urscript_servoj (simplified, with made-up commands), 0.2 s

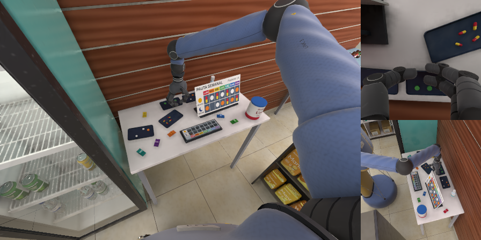R joints 102 26 -120 86 -66 12 49, 860 -163 38, -1 0 -100, -20 98 0, 15, tips 0 -20 159, 15 18 160, -15 17 160. Torso joints 644. Base. Camera 135 -21 686, 66 -14 -74, -21 -98 0
servoj([1.7748, 0.4505, -2.1009, 1.5021, -1.1449, 0.2150, 0.8493])
rq_move(230)
set_thumb([0.000, -0.020, 0.159])
set_index([0.015, 0.018, 0.160])
set_middle([-0.015, 0.017, 0.160])
set_torso([0.644])
set_base([0.000, 0.000, 0.0000])

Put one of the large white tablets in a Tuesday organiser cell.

servoj([1.7583, 0.4417, -2.1178, 1.3800, -1.1382, 0.2441, 0.7491])
rq_move(233)
set_thumb([0.000, -0.019, 0.159])
set_index([0.015, 0.017, 0.160])
